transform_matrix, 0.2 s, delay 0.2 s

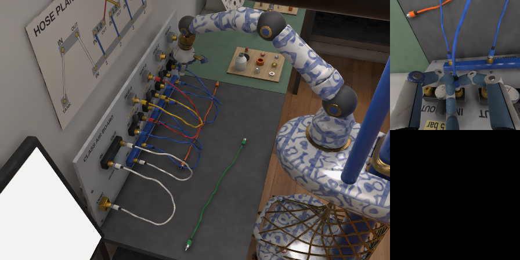R 704 -24 973, 23 -11 -97, 43 90 0, 7, tips 0 -11 130, 7 11 132, -9 -5 129. Base. Camera -55 1099 2029, 36 -59 -72, -86 -52 -1
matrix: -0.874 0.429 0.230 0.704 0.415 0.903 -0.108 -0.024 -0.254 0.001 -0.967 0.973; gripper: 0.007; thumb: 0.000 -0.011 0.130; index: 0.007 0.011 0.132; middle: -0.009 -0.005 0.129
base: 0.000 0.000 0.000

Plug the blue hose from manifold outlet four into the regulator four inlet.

matrix: -0.873 0.427 0.235 0.718 0.413 0.904 -0.107 -0.020 -0.258 0.003 -0.966 0.973; gripper: 0.000; thumb: 0.000 0.001 0.121; index: -0.011 -0.007 0.112; middle: 0.010 -0.005 0.114
